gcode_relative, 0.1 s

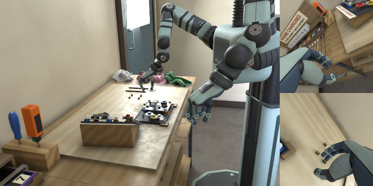R 428 -260 76, -3 1 -100, 94 -34 -3, 30, tips 13 18 104, 20 61 106, 5 60 106, -8 34 55. L 367 400 201, -1 -1 -100, -100 0 1, 20, tips 12 -23 104, 20 -56 106, 5 -55 105, -8 -34 55. Base. Camera 594 1012 527, -9 -93 -35, -99 12 -6

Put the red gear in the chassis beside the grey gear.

T1 G91 G1 X-5.0 Y-23.4 Z-2.1 A0.1 B0.2 C0.9 S30.6
T2 G91 G1 X-0.3 Y-0.4 Z0.3 A0.0 B0.0 C0.0 S20.2
